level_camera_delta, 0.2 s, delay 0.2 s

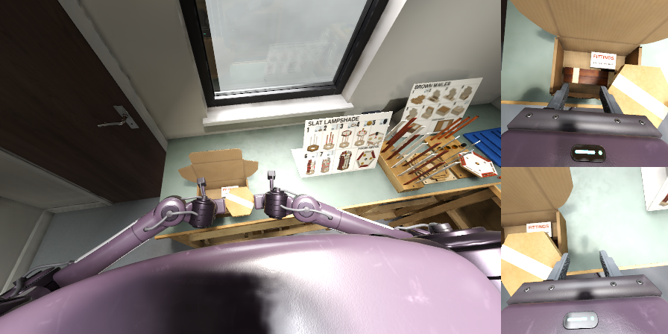R 63 646 253, -5 90 44, 99 0 12, 58. L -147 644 226, -6 90 43, 99 1 13, 59. Base. Head -8 58. Camera 788, 0 85 53, 100 0 0

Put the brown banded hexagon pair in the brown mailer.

R444511534500501501501 L450512536500501499511 B500500500
